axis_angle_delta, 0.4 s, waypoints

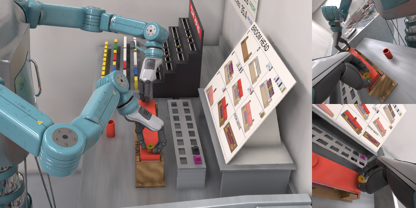R 510 -158 125, 0 0 -100, 95 -32 0, 20, tips 14 29 125, 24 64 125, 7 63 125. L 509 129 126, 0 0 -100, 20 98 0, 20, tips 16 -28 124, 24 -62 125, 6 -64 125. Base. Camera 461 -1185 899, 5 85 -52, 100 -5 2

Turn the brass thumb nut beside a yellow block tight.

right position: 0.0 0.0 0.0; rotation: -0.01 0.00 1.00 44.6; gripper: 2.3; thumb: 0.1 0.0 0.0; index: 0.0 0.2 0.0; middle: 0.0 0.2 0.0
left position: -0.1 -0.1 -0.1; rotation: 0.01 0.00 1.00 44.3; gripper: 2.3; thumb: 0.0 0.0 0.0; index: 0.0 -0.2 0.0; middle: 0.0 -0.2 0.0
base: 0.0 0.0 0.0
